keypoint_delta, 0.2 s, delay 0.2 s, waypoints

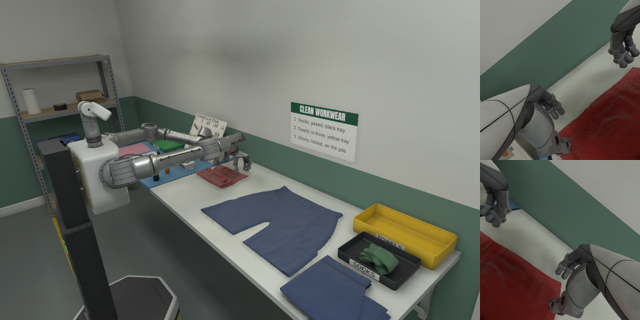R -41 800 1777, -2 100 -2, 76 3 65, 45, tips 14 20 134, 25 81 135, 6 82 135, -11 82 132. L -167 799 1935, -2 100 -2, -80 -3 -59, 45, tips 14 -20 134, 25 -81 135, 6 -81 135, -11 -82 132. Base. Camera 851, -2 38 92, 100 6 0

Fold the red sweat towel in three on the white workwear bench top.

R500500500497500497503500503t500500500i500499500m500500500r500500500 L500500502504500503496500497t500500500i500501500m500500500r500500500 B499500500
